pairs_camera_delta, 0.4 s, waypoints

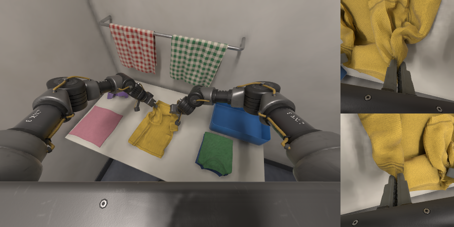R 32 -8 822, -24 14 96, -97 -10 -23, 4. L -102 -52 851, 45 36 81, -70 -43 58, 4. Base. Head 0 56. Camera 759, 0 -56 -83

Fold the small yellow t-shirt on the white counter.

R: position x=+14 y=-8 z=+45 rotation rx=+0.7 ry=+4.2 rz=+13.3 grip=-1 | L: position x=+14 y=-8 z=+45 rotation rx=-2.1 ry=-5.1 rz=-12.5 grip=-2 | base forward=+0 left=+0 turn_left=+0.0
